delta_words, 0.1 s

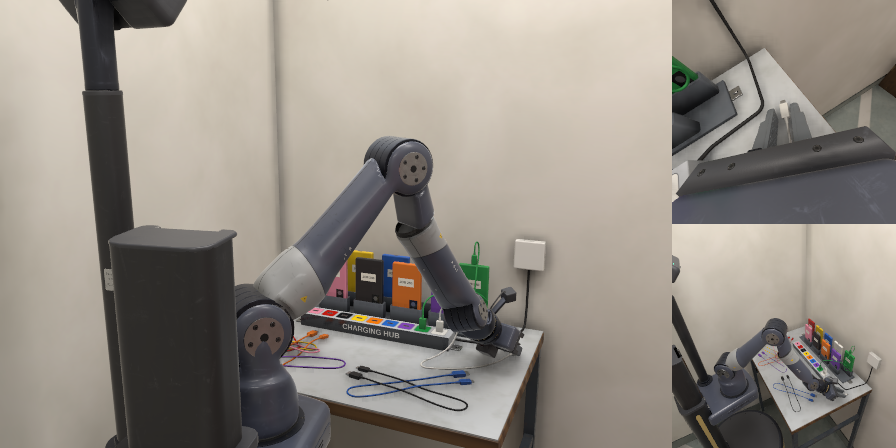R 376 570 1255, 58 59 56, 70 0 -72, 21. Base. Camera 590, 0 22 97, 100 1 0

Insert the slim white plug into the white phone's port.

R right 4 down 5 away 4 B500500500
